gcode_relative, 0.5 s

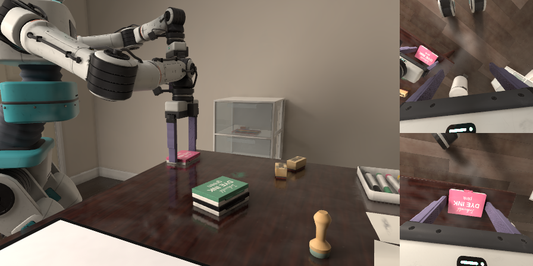R 451 -227 22, 0 0 -100, 71 71 0, 112. L 484 -20 212, 0 0 -100, 0 100 0, 128. Camera 236 -1011 242, 32 93 -19, 95 -33 0

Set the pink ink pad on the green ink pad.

T1 G91 G1 X0.2 Y-0.3 Z-5.9 A0.0 B0.0 C0.0 S89.6
